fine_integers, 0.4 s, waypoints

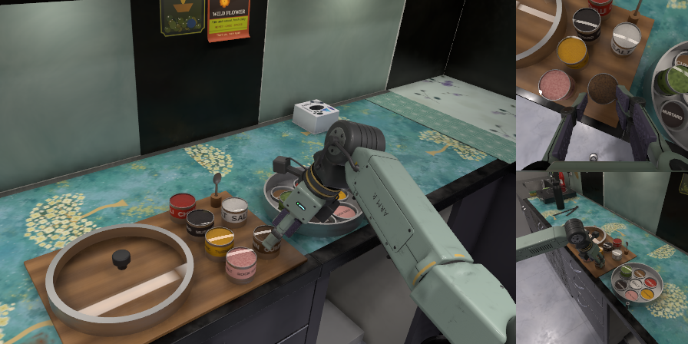R 738 241 907, 43 10 -90, 26 -97 1, 47. Camera 310 769 1440, 59 -63 -51, -70 -71 7
73815,24134,90654,-29878,-4030,-6994,4734

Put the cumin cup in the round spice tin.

75401,24148,92694,-29801,-3962,-6791,6408
